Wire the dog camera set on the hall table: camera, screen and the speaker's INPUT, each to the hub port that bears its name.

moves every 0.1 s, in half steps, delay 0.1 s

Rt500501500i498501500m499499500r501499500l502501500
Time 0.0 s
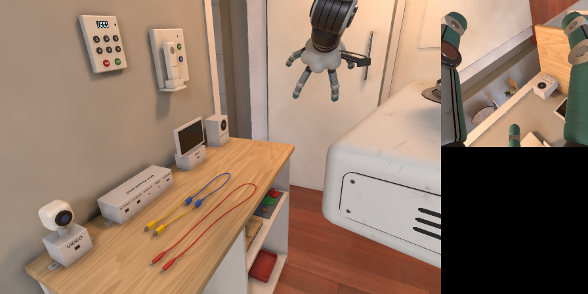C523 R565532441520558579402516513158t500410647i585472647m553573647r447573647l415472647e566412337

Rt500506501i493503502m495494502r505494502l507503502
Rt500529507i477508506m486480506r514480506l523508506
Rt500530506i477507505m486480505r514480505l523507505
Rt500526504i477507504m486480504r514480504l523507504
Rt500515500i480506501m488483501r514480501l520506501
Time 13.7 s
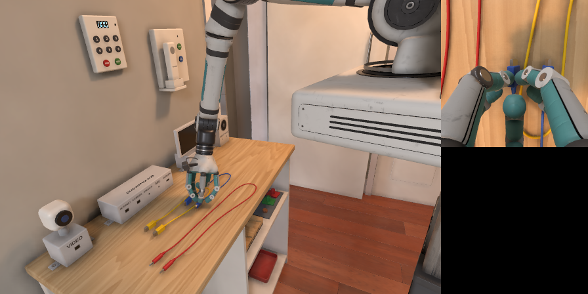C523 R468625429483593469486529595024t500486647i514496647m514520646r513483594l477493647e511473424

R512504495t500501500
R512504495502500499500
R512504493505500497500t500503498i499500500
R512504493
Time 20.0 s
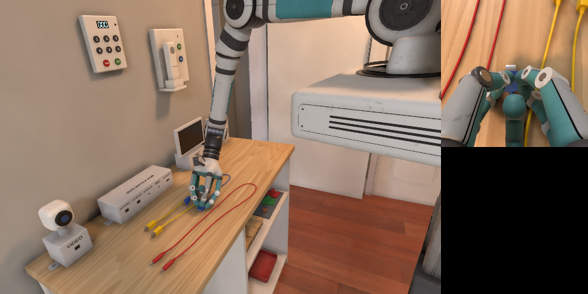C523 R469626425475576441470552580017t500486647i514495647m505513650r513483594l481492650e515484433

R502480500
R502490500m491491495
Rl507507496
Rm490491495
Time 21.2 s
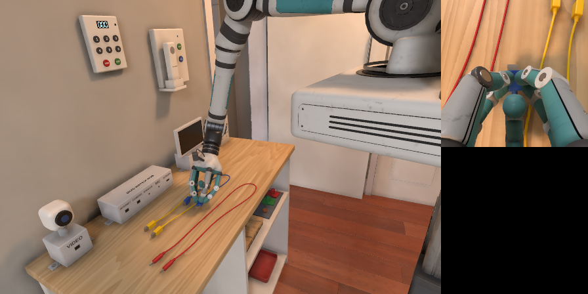C523 R469622425475576441470552580019t500486647i514495647m510514652r513483594l487493648e516482433

hold
hold
R503494511508504492500
R504486524517510484500
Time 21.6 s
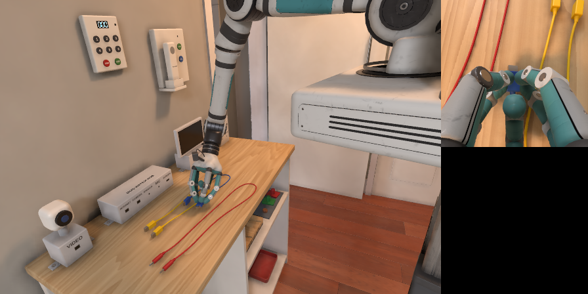C523 R469622425475576441470552580018t500486647i514495647m508514651r513483594l486492649e515482433

R505480536524518477500
R507478545530524472500
R507474553535530474500
R508474558541536477500
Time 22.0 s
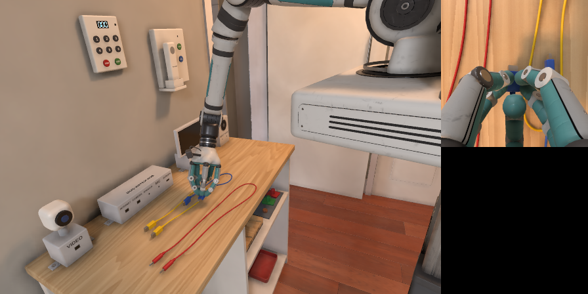C523 R470619433482589457489541590018t500486647i514496647m507514651r513483594l486492649e515472429

R511478563541540484500
R510482566539544491500
R510488566535546501500
R512494567531548508500
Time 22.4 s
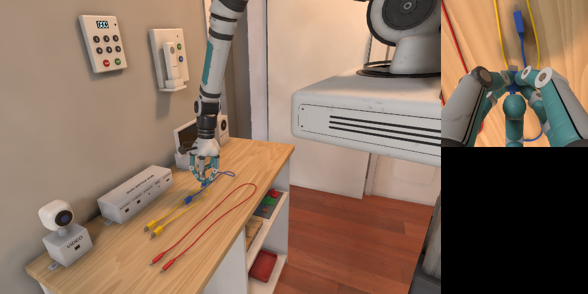C523 R472615448486599491522512597018t500486647i514496647m507514651r513483594l486492649e516462424

R513498569529550516500
R513502571526550521500
R515502572525550523500
R517504572524548527500
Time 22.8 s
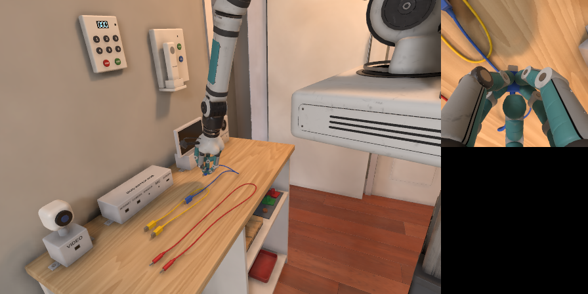C523 R473614464478596518556497583018t500486647i514496647m507514651r513483594l486492649e518461425

R517504572521546532500
R515504570515544537500
R514502567510542542500
R513502563507538545500
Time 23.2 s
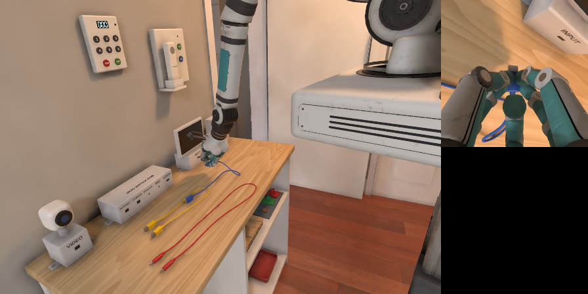C523 R475615481468585542582503557018t500486647i514496647m507514651r513483594l486492649e520466431

R512502552504530542500
R508504541501522535500
R494508532500514523500
R480512524
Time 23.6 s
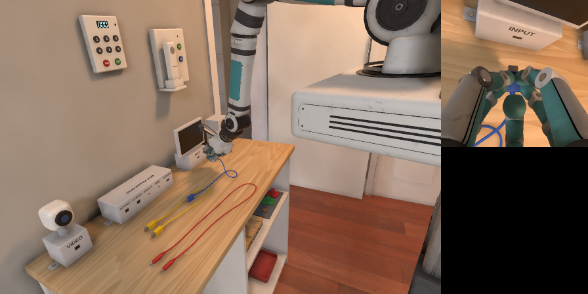C523 R477615493455571553588529537018t500486647i514496647m507514651r513483594l485492649e524473438

R475514518501502502500
R476514514
R483508508
R493502504
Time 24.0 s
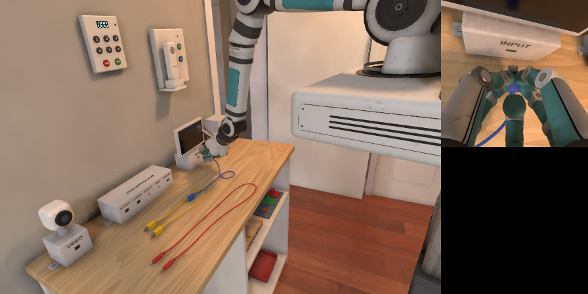C523 R471619498453569555588532535018t500486647i514496647m507514651r513483594l485492649e522480438

hold
hold
R495498503500496502500
R490500506
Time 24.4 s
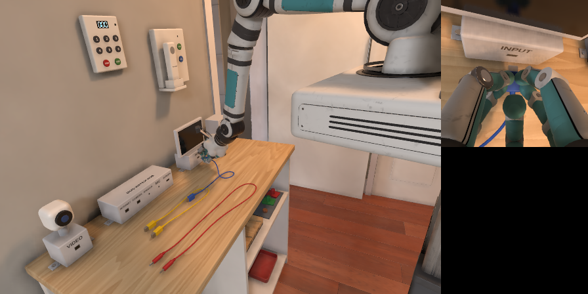C523 R470619499453569555588532535018t500486647i514496647m507514651r513483594l485492649e522480438

R490500506500496502500
R493498504
R497496503
R500498502
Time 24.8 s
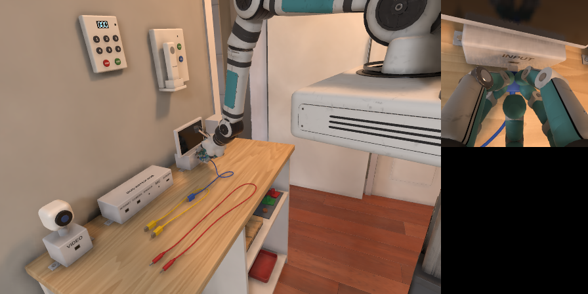C523 R468620500451569553587533537018t500486647i514496647m507514651r513483594l485492649e522481439

hold
hold
R502498499
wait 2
R500498500
R498498501
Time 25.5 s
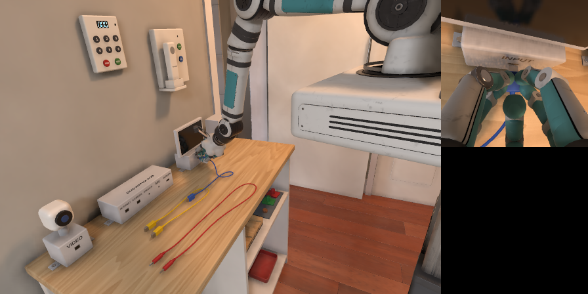C523 R467620500451569553587533537018t500486647i514496647m507514651r513483594l485492649e522481439

R497498503
R497498503
R495496503
R495496503
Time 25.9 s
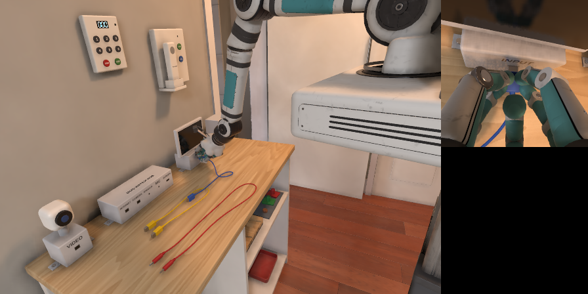C523 R467620501451569553587533537018t500486647i514496647m507515651r513483594l485492649e522482439

R493496504
R492496506
R492496506
R490494506
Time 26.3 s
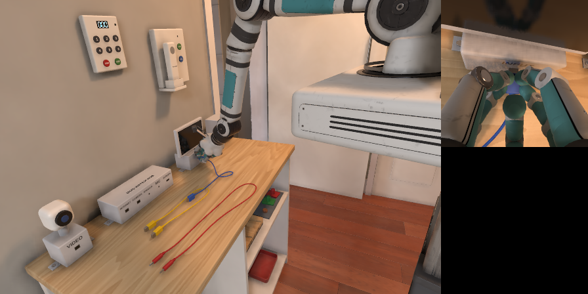C523 R466619501451569553587533537019t500486647i514496647m505516651r513483594l484493649e522482438

R488494507
hold
R495500503
hold
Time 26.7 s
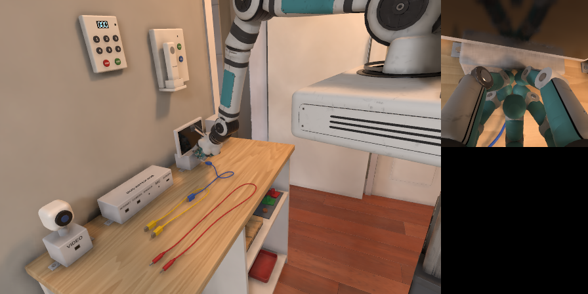C523 R464619502451569553587533537012t500486647i513496646m500507647r513483594l490497646e521482438

R502496500i501499501
Rt500499500i502498502
R504498499
R509500496t500500499i503497502
